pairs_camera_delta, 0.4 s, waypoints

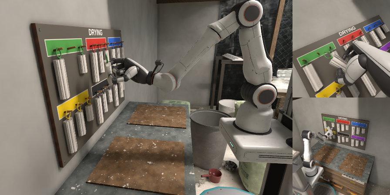R -183 -114 827, -93 25 -26, -36 -70 62, 25, tips 23 35 155, 24 98 156, 9 64 89, -14 61 80, -31 59 72. Base. Camera 1382, -1 -95 -32

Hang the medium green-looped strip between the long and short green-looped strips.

position x=-52 y=-11 z=-55 rotation rx=-17.7 ry=+16.8 rz=+9.1 grip=-15 thumb thumb_x=+1 thumb_y=+9 thumb_z=-3 index index_x=+1 index_y=-9 index_z=-3 middle middle_x=+0 middle_y=+0 middle_z=+0 ring ring_x=+0 ring_y=+0 ring_z=+0 little little_x=+1 little_y=+0 little_z=+1 | base forward=+0 left=+0 turn_left=+0.0
